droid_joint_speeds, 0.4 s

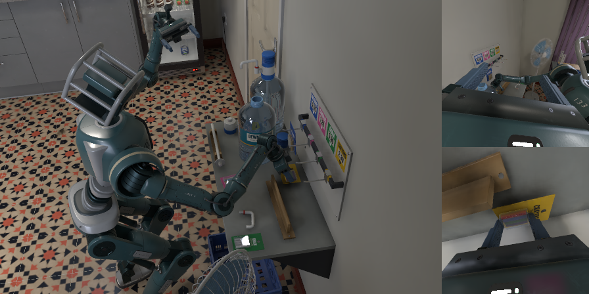R joints 54 22 -34 76 25 -93 42, 644 -255 40, 43 -15 -89, 35 94 1, 54. L joints 80 40 -14 95 -54 79 -27, 397 154 520, 5 -100 -7, -98 -4 -22, 110. Torso joints 245. Base. Camera -92 -1290 1264, 30 70 -65, 90 -43 -5

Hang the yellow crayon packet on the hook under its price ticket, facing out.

[-0.19, 0.15, 0.11, 0.37, -0.29, -0.03, 0.52, 0.53, 0.00, 0.00, 0.00, 0.00, 0.00, 0.00, 0.00, 0.00, 0.000, 0.000, 0.000, 0.000]
